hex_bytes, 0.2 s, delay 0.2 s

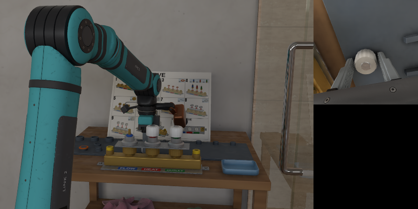R -32 393 1269, 0 100 0, 10 0 99, 49. Camera 421, 0 19 98, 100 -1 0

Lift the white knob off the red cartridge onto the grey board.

8017F77B38008008007F1
